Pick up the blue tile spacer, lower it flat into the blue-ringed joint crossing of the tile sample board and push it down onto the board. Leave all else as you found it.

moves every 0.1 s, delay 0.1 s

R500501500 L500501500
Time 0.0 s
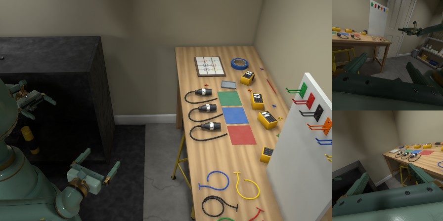C541 R448694406539507592591512460110e369651335 L362715490583507445445500417110e276665483

B501501499
B503502496
B506504492
B509506488
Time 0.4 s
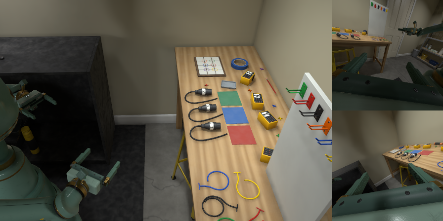C541 R448694405540507591591512459110e369651335 L363715491583507444444500417110e276665484

B512508483
B515510479
B517512475
B520513472
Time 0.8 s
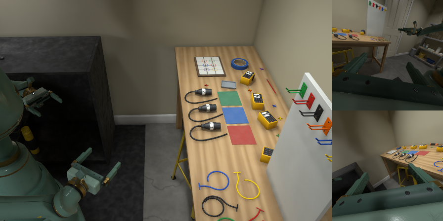C541 R449694405544507589589512455110e366651339 L368715495580507441441500420110e281665492

B523515468
B526517464
B528518461
B531519458
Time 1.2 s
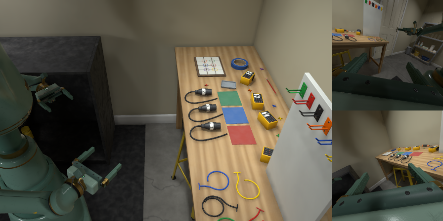C541 R450694405554507584583512446110e362651347 L380715503573507432432500427110e292665507

B533521455
B535522453
B537523450
B538524448
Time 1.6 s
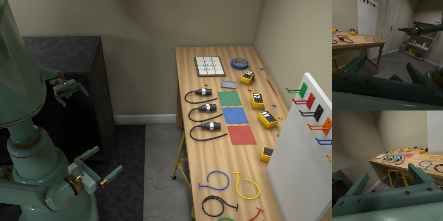C541 R453694404565507576575512435110e357651359 L397715511563507423423500437110e310665527

B539525446
B540525445
B542526444
B543527442
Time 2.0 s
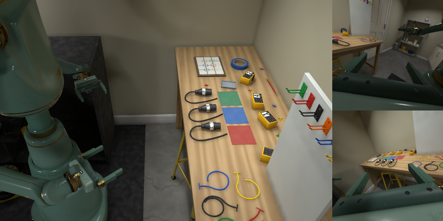C541 R455694403576507564563512423110e354651373 L417715517549507413413500450110e334665547

B543527441
B543526441
B543526441
B543527442
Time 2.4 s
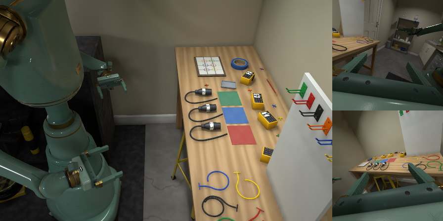C541 R458694402585507551550511414110e353651390 L438715520535507407406500465110e364665565

B543527442
B542526442
B542526443
B541525445
